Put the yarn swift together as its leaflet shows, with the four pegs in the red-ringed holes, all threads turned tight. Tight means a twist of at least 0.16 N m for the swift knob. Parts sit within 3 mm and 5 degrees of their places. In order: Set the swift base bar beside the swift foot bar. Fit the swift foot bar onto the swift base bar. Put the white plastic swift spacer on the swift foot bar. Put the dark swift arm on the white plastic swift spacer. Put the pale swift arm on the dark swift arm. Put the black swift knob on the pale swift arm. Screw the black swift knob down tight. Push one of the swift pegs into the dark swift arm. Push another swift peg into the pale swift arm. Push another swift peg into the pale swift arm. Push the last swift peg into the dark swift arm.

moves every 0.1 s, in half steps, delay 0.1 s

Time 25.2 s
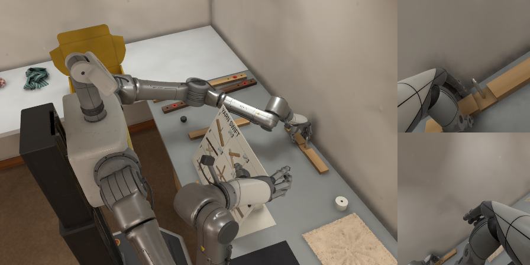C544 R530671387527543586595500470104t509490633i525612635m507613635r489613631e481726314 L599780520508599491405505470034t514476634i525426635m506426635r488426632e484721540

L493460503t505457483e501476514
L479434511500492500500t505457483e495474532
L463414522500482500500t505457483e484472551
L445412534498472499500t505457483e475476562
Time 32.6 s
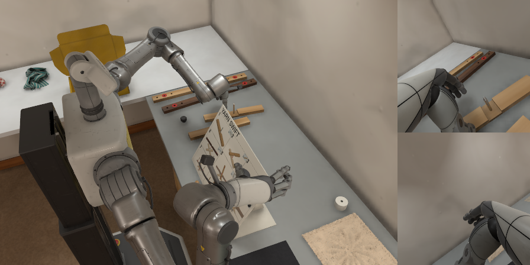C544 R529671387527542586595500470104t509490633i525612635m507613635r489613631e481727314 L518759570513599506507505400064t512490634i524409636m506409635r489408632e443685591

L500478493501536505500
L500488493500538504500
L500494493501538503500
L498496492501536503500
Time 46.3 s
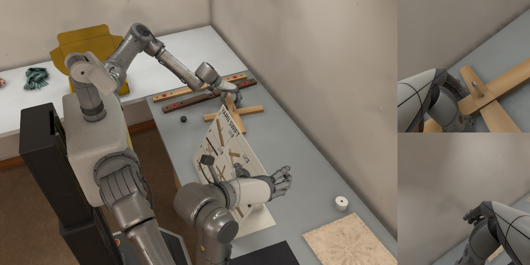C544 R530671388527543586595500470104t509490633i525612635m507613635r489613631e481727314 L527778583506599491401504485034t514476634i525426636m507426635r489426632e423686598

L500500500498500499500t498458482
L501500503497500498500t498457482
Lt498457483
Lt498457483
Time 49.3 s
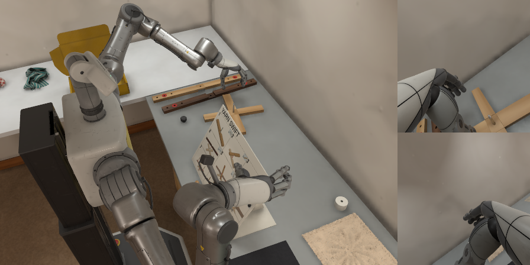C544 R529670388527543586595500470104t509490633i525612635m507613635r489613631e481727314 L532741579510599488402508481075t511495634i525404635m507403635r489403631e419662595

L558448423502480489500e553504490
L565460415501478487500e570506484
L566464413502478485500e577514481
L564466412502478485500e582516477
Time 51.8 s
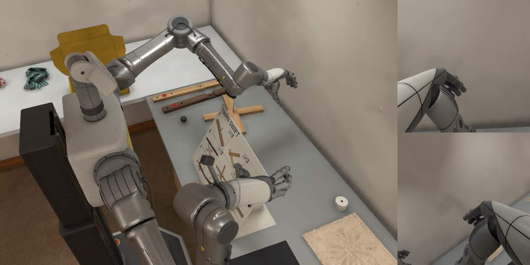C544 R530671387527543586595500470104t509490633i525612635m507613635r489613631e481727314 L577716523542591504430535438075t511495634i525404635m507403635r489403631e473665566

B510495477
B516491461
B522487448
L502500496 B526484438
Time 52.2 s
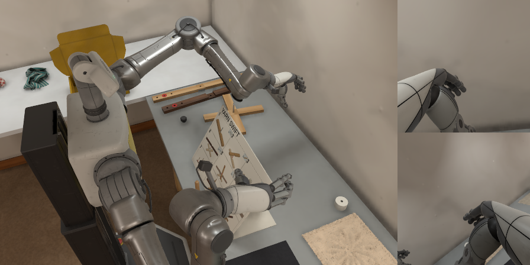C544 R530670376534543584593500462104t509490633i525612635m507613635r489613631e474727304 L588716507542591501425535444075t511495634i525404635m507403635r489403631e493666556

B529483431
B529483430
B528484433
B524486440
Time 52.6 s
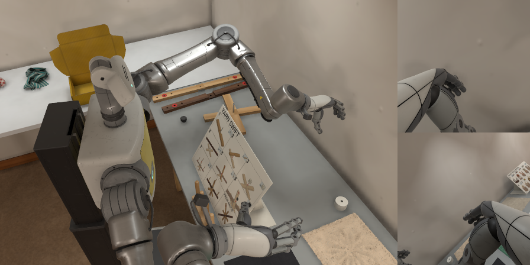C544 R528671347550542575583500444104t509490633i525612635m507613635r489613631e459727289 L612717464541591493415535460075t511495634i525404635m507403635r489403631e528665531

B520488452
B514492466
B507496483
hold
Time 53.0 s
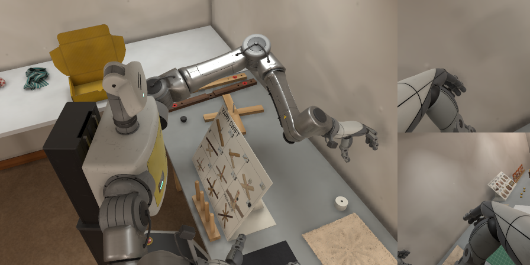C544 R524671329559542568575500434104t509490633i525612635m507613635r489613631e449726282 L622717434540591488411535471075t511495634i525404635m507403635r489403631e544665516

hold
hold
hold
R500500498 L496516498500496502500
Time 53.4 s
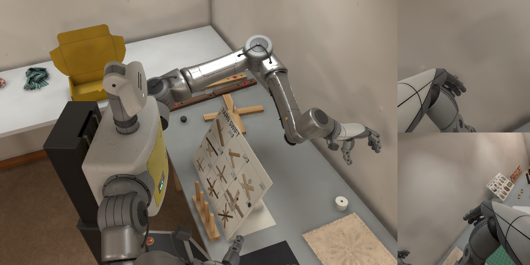C544 R523670330560543568575500434104t509490633i525612635m507613635r489613631e449727282 L621716435540591487411535471075t511495634i525404635m507403635r489403631e544665516

L490534499497490506500
L484562498495486507500
L484586498495486509500e516550472
L488602497499490508500e513552475
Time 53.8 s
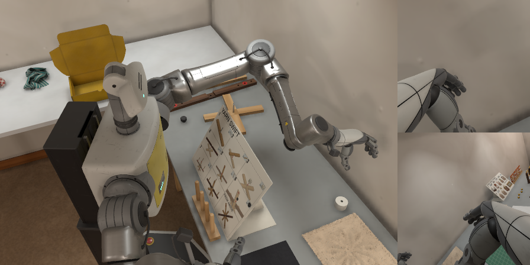C544 R523670330560543568575500434104t509490633i525612635m507613635r489613631e449726282 L619727434537592488412530464075t511495634i525404635m507403635r489403631e546673512

L494606499501494506500e511556477
L494608499499496506500e509564477
Re502500502 L494604501499496506500e507566479
L494602501501496506500e505564474
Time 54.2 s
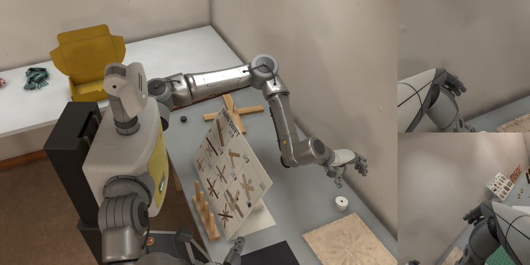C544 R524670330560543568575500434104t509490633i525612635m507613635r489613631e450726282 L618750433532594490412526459075t511495634i525404635m507403635r489403631e548685508

L496598501501496506500e501564478
L496574500e500550480
L496548501
L496520501
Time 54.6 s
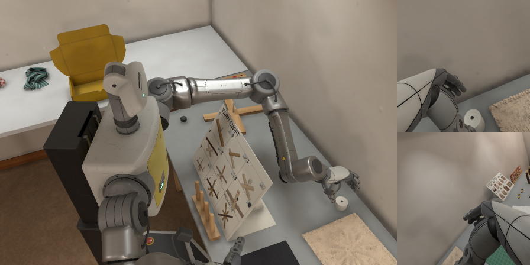C544 R524671330560543568575500434104t509490633i525612635m507613635r489613631e449726282 L617769433529595491412523458075t511495634i525404635m507403635r489403631e548696504

L498504502498500500500
hold
hold
hold
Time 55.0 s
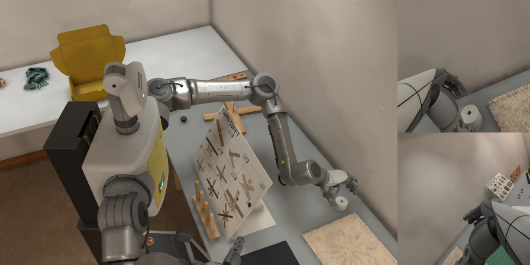C544 R523671330560543568575500434104t509490633i525612635m507613635r489613631e449726282 L617770433529595491412522458075t511495634i525404635m507403635r489403631e548696504

hold
L498496502
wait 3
L498512502t501495500i500504500m500503500r500504500
L498526502t501492500i500508500m500507500r500507500
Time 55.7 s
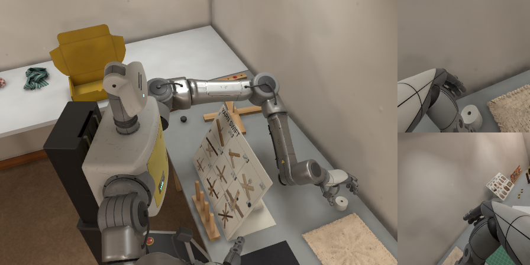C544 R523671330560543568575500434104t509490633i525612635m507613635r489613631e449726282 L617770433529595491412523458075t511495634i525404635m507403635r489403631e548697504

L498530502t502490500i500510500m500510500r500510500
L498526502t502489500i500511500m500511500r500511500
L498520502t502490500i500511500m500511500r500511500
L498516502t502490500i500511500m500511499r500511500e501508488
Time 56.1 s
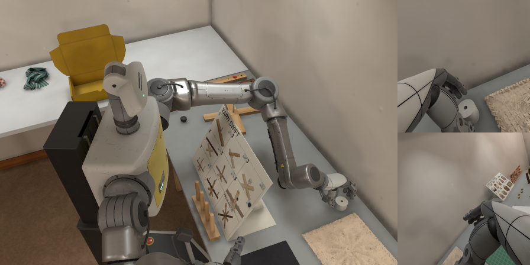C544 R523671330560543568575500434104t509490633i525612635m507613635r489613631e449726282 L617777433529595491412522457050t513482634i525417635m507415636r489415631e548702503

L498508502500500500500t501493501i500505500m500505500r500505500
Lt500503500i499500500m500505500r500504500
Lt501488497i499508498m500504499r500504500
Lt502471491i498518495m500508497
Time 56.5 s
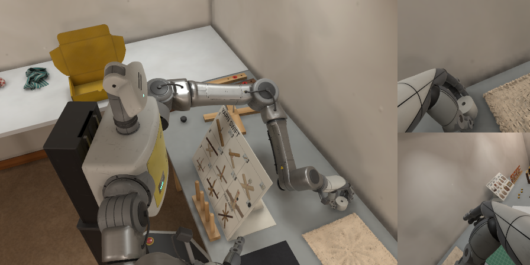C544 R523670330560543568575500434104t509490633i525612635m507613635r489613631e449726282 L617778433529595491412522458040t514479634i525422635m507423636r489424631e548701503

Lt504458484i498523493m499510496
Lt504461485
Lt504460485i498526492m500513496r500503500
Lt503463486i498525492
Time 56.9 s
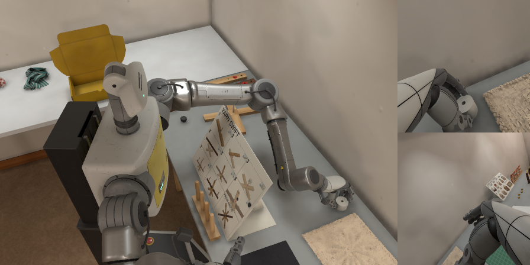C544 R523671330560543568575500434104t509490633i525612635m507613635r489613631e450726282 L617779433529595491412522458034t515474633i525423635m506424635r489427631e548701503

Lt503468489i497522494m500511497
Lt502474492i497518495m500509497
L498496502t501480495i498515497m500507498
L498492502t500484497i499512498m500506499
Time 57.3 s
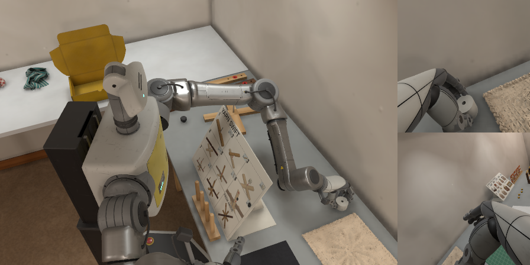C544 R523670330560543568575500434104t509490633i525612635m507613635r489613631e450726282 L617778433529595491412522458034t515474633i525424635m506424635r489430631e548701503

L498482502t500487497i498511498m500505499
L498466504500498500500t500488497i498509498m500503499
L496442516t500490498i499507498m500502499
L496420530500494500500t500488498i499508498e501448528
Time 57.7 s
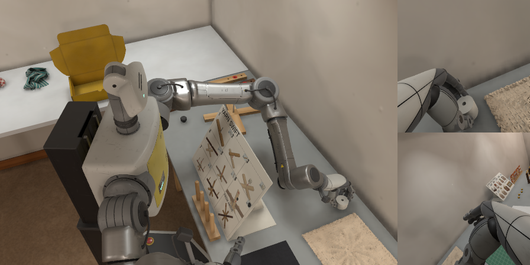C544 R523671330560543568575500434104t509490633i525612635m507613635r489613631e449726282 L617774433529595491413522457036t514476634i525424636m506424635r489430631e548697505

L492414547500490502500t501482496i499511497m500504499e497442538
L488420563500488502500t501476494i498514497m500506499e492442547
L487424573500486502500t501476494
L487424575500486502500t501476493i498515496m500507498r500502500
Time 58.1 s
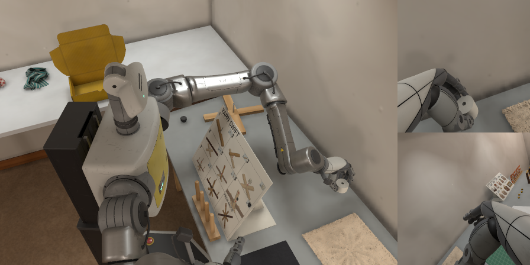C544 R523670330560542568575500434104t509490633i525612635m507613635r489613631e450726282 L615757444529595492416522451035t514476634i525424635m506424635r489430631e546685516

L487426575502486502500t501479495
L489426575502486502500t501481495i498514497m500506498e478450550
L487426575500484502500t500482496i498513497e476450545
L487426575500484502500t500484497i499512498m500505499e472452549
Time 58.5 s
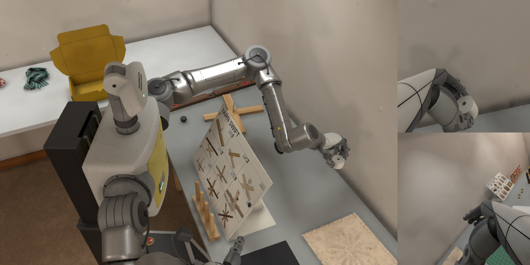C544 R523670330560542568575500434104t509490633i525612635m507613635r489613631e449727282 L613741460529596496421521442035t514476634i525424636m506425635r489432631e541675528

L487426577502484502500t500485497i499511498e470454545
L487426575502486502500t500486497i499510498m501504499e469456542
L487428573500486502500t500489498i499508498m501503499e467460540
L488434567500486502500t500491498i499507498m500502499e470464535
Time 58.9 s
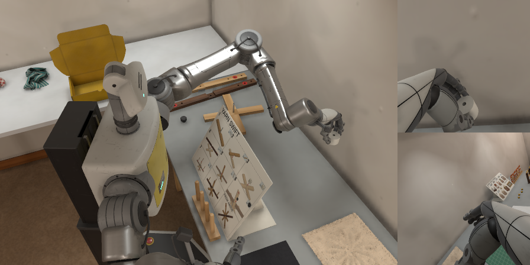C544 R523670330560542568575500434104t509490633i525612635m507613635r489613631e449727282 L610726475528596498428520434035t514476634i525425636m507425636r489432631e534665538

L491450553502490502500t499493499i499506499e477474523
L494466534502494500500t500493499i499505499m500501500e486484512
L496484516500496500500t500488498i499507499m500502500
Lt500486497
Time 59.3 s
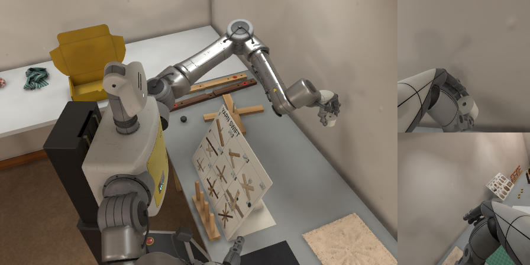C544 R523671330560543568575500434104t509490633i525612635m507613635r489613631e450727282 L609717485528596500432520430036t514478634i525425636m506425635r489432631e530662542

Lt500487497
Lt500490498
Lt500492499i498507498
Lt500493499 B494501508
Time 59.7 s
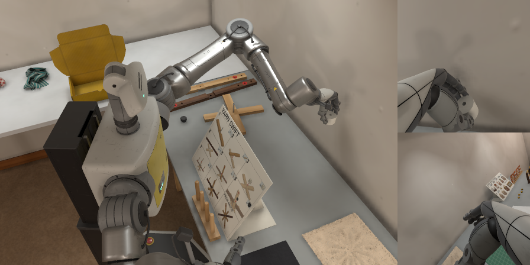C544 R523670330560543568575500434104t509490633i525612635m507613635r489613631e450727282 L609716485528596500432520429036t514476634i526424636m506424636r489432631e530661542

Lt500492499 B483504523
L493496507t500490498 B472506539
Lt500488498 B462507552
Lt500487497i499507498 B455508562
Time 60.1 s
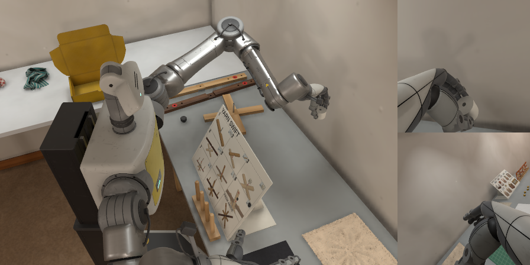C544 R524671340554543573581500441104t509490633i525612635m507613635r489613631e454726288 L596717503527596503439520424036t514477634i524425635m506425636r489432631e506661556

Lt500487497 B450509567
Lt500487498i499508499m501503499 B449509569
Lt500484497i499510498m501504499 B452508567
Lt500482496i499512497m500505498 B458507560
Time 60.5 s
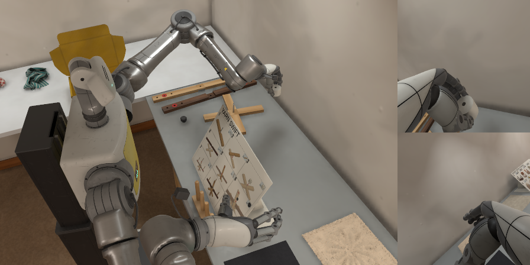C544 R518670367538543582591500458104t509490633i525612635m507613635r489613631e462727301 L557716540526596508455520413036t514476634i525424636m507424636r489432631e459661574

Lt500485496i499511497 B466506548
Lt500487497i499509498m500504499 B476505533
Lt500488497m500503499 B488503517
Lt500484497i499509498
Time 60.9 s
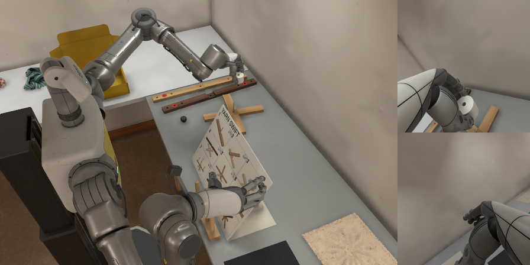C544 R512670382528543586595500470104t509490633i525612635m507613635r489613631e465727309 L529716559526596511466520408036t514477634i525425635m507425635r489432631e434662579

Lt500483497i499510498m500504499
Lt500482496
Lt500484497
Lt500486497i499510498
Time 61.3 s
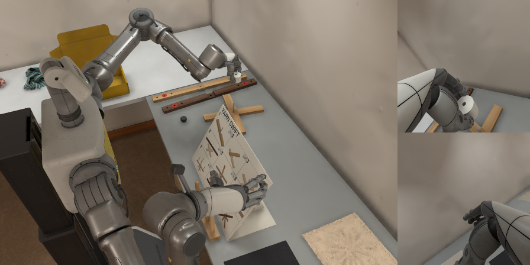C544 R514671382527543586595500470104t509490633i525612635m507613635r489613631e465727309 L530717559525596511466520408035t514476634i525425636m506425636r489432631e434661579

Lt499488497i499509498m501503499
Lt499489498i499508498
Lt499490498
Lt499488497m500503499
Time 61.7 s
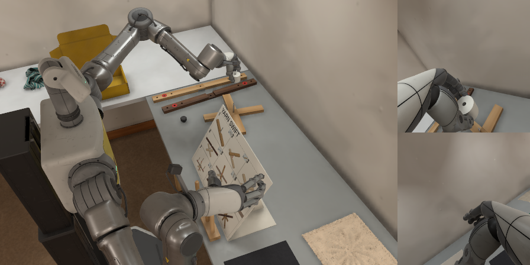C544 R513671382527543586595500470104t509490633i525612635m507613635r489613631e465727309 L529716559525596511466520408036t514477634i525425636m507425636r489432631e434661579

Lt500486497
L495508504t500484497i498509498
L497526510t500482496i498511498m500504499
L498554520t500482496m500505499
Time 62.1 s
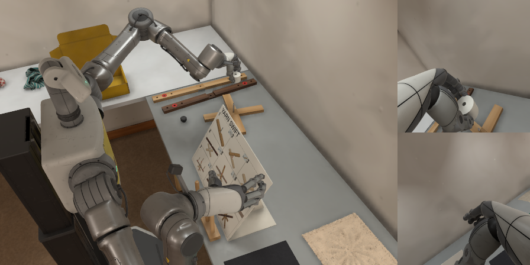C544 R513670382527542586595500470104t509490633i525612635m507613635r489613631e465727309 L529718559525596512466520408036t514476634i525425635m507425636r489432631e434663580

L499582530t500483496
L497598536t500485497i499510498m500504499e502546508
L496604537t500486498i499509498
L496602535500500500500t499488498m500503499
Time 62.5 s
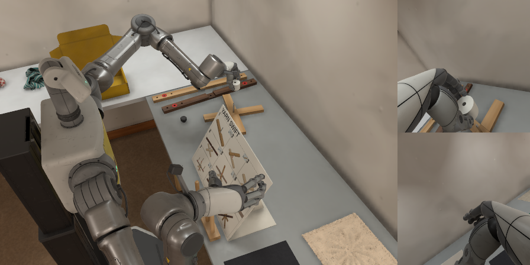C544 R513671382527543586595500470104t509490633i525612635m507613635r489613631e465727309 L529733564525596512466520408035t514476634i525425636m507425636r489432631e434670581

L496600535t499489498i499508498
L495580527498500499500t499491498i499506498m500502499e504544500
L495556520t499493499i499505499
L496528511t499493498
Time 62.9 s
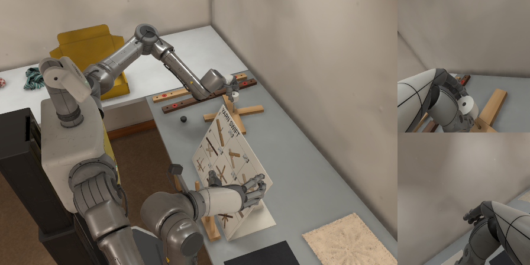C544 R513670382527543586595500470104t509490633i525612635m507613635r489613631e465727309 L529755572524596511466519408036t514477634i525425635m507425636r489432631e434682582

L497510505500500500500t500488498i499507499
Lt500485497i499509498m500503499
Lt500483496i499510497m500504499
Lt500484497i499510498
